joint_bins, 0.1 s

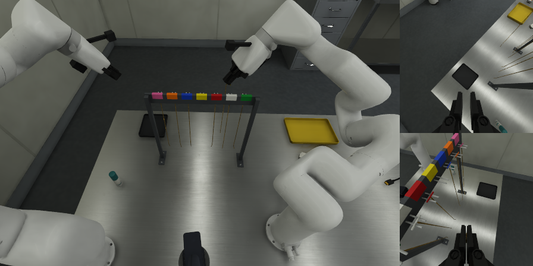R joints -64 78 118 103 -39 87 -48, 514 -188 359, -11 65 -75, 99 16 0, 2. L joints 12 -8 -11 109 28 62 -66, 566 231 378, 28 -44 -85, -85 -53 0, 13. Camera -85 -9 802, 62 -7 -78, -11 -99 0

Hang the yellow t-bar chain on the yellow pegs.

124 124 130 134 125 119 142 1 128 128 128 128 128 128 128 37
